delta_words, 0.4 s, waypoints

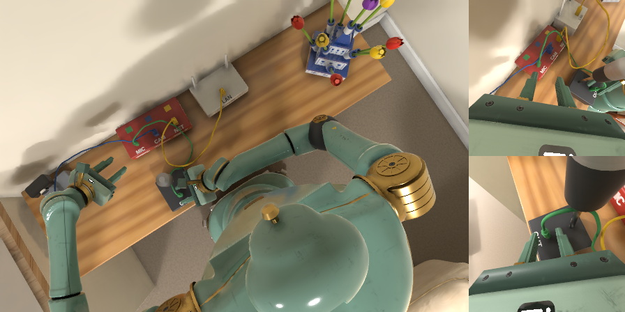R -156 1162 -15, -62 74 -27, -39 1 92, 36. L -330 1053 64, 39 74 55, 81 0 -58, 36. Base. Camera 1227, 0 100 9, 100 0 0

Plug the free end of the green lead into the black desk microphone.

R right 73 up 66 away 32 tipaway 0 L right 0 B500500500
